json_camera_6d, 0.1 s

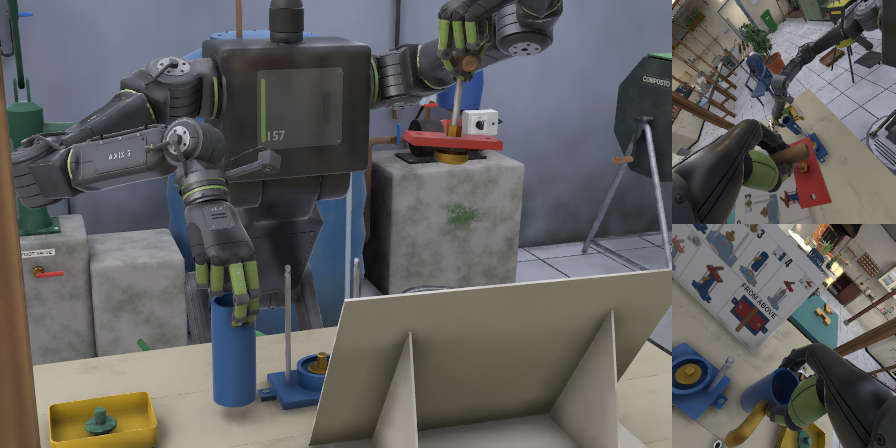R -133 108 1147, -2 96 30, 44 27 -86, 50, tips 15 14 124, 24 79 125, 6 79 125, -10 41 57, -22 41 52. L 176 -210 1215, -2 95 31, 95 -9 31, 0, tips 15 -41 123, 24 -53 124, 5 -50 123, -10 -43 56, -22 -42 51. Base. Camera 612, 1 -95 -30
{"right": {"position": [-0.133, 0.108, 1.147], "rotation": [0.899, -0.116, 0.421, 0.437, 0.273, -0.857], "gripper": 0.050, "thumb": [0.015, 0.014, 0.124], "index": [0.024, 0.079, 0.125], "middle": [0.006, 0.079, 0.125], "ring": [-0.010, 0.041, 0.057], "little": [-0.022, 0.041, 0.052]}, "left": {"position": [0.176, -0.210, 1.215], "rotation": [-0.326, -0.303, 0.896, 0.945, -0.086, 0.315], "gripper": 0.000, "thumb": [0.015, -0.041, 0.123], "index": [0.024, -0.053, 0.124], "middle": [0.005, -0.050, 0.123], "ring": [-0.010, -0.043, 0.056], "little": [-0.022, -0.042, 0.051]}, "base": [0.000, 0.000, 0.000]}

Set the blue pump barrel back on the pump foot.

{"right": {"position": [-0.136, 0.071, 1.163], "rotation": [0.892, -0.122, 0.436, 0.453, 0.271, -0.850], "gripper": 0.035, "thumb": [0.017, 0.052, 0.113], "index": [0.022, 0.059, 0.121], "middle": [0.005, 0.060, 0.119], "ring": [-0.011, 0.043, 0.056], "little": [-0.022, 0.042, 0.051]}, "left": {"position": [0.176, -0.214, 1.215], "rotation": [-0.325, -0.300, 0.897, 0.945, -0.082, 0.316], "gripper": 0.000, "thumb": [0.024, -0.072, 0.106], "index": [0.018, -0.029, 0.112], "middle": [0.005, -0.047, 0.122], "ring": [-0.010, -0.042, 0.056], "little": [-0.021, -0.041, 0.051]}, "base": [0.000, 0.000, 0.000]}
